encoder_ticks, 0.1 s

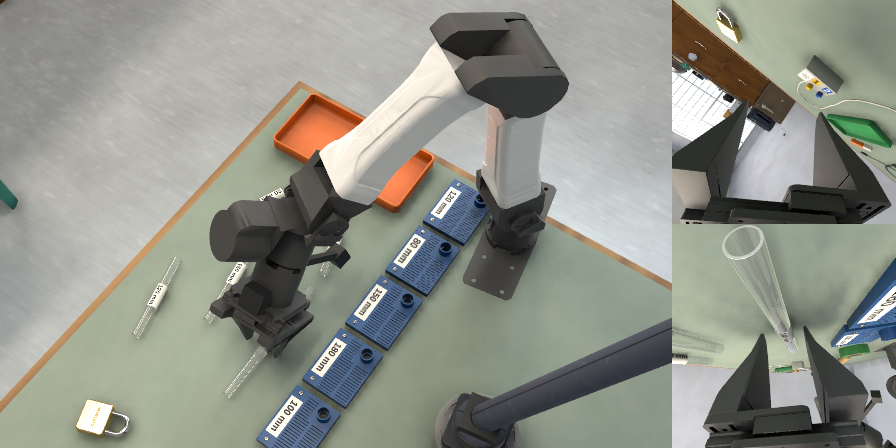R joints 46 7 128 13 70 -29, 287 -9 15, 10 61 -79, -99 15 -1, 42. L joints -28 -45 150 29 59 4, 289 319 103, 78 -17 -60, -12 90 -42, 75. Camera -9 373 1075, 23 -46 -85, -90 -43 -1
2571,2127,3500,2191,2840,1715,42,1729,1537,3752,2383,2718,2098,75

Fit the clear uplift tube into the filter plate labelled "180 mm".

2572,2126,3505,2187,2837,1717,24,1729,1537,3752,2383,2718,2098,75
